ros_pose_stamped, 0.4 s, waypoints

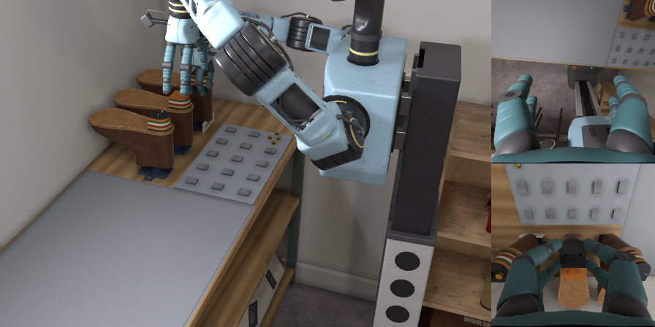R 534 -324 222, 0 0 -100, 7 100 0, 28, tips 19 -22 131, 19 22 130, -19 26 131, -19 -26 131. L 404 139 484, 0 0 -100, 0 -100 0, 112, tips 19 66 131, 19 -66 131, -19 -66 131, -19 66 131. Base. Camera -43 1357 1088, 21 -82 -54, -97 -26 2
right_pose: {position: {x: 0.5341, y: -0.3240, z: 0.2218}, orientation: {x: -0.035, y: -0.999, z: -0.002, w: 0.000}}
right_gripper: {position: 0.0282}
right_thumb: {thumb_x: 0.0188, thumb_y: -0.0223, thumb_z: 0.1306}
right_index: {index_x: 0.0186, index_y: 0.0221, index_z: 0.1305}
right_middle: {middle_x: -0.0186, middle_y: 0.0263, middle_z: 0.1311}
right_ring: {ring_x: -0.0186, ring_y: -0.0262, ring_z: 0.1310}
left_pose: {position: {x: 0.4042, y: 0.1388, z: 0.4843}, orientation: {x: -1.000, y: 0.000, z: 0.001, w: 0.001}}
left_gripper: {position: 0.1117}
left_thumb: {thumb_x: 0.0186, thumb_y: 0.0661, thumb_z: 0.1310}
left_index: {index_x: 0.0186, index_y: -0.0661, index_z: 0.1310}
left_middle: {middle_x: -0.0186, middle_y: -0.0661, middle_z: 0.1310}
left_ring: {ring_x: -0.0186, ring_y: 0.0661, ring_z: 0.1310}
base: {forward: 0.0000, left: 0.0000, turn_left: 0.000}

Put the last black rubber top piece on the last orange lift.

right_pose: {position: {x: 0.5507, y: -0.3249, z: 0.2256}, orientation: {x: -0.040, y: -0.999, z: 0.000, w: -0.002}}
right_gripper: {position: 0.0136}
right_thumb: {thumb_x: 0.0187, thumb_y: -0.0156, thumb_z: 0.1290}
right_index: {index_x: 0.0186, index_y: 0.0115, index_z: 0.1274}
right_middle: {middle_x: -0.0186, middle_y: 0.0121, middle_z: 0.1274}
right_ring: {ring_x: -0.0186, ring_y: -0.0127, ring_z: 0.1275}
left_pose: {position: {x: 0.4035, y: 0.1386, z: 0.4846}, orientation: {x: -1.000, y: 0.000, z: 0.001, w: 0.001}}
base: {forward: 0.0000, left: 0.0002, turn_left: 0.000}
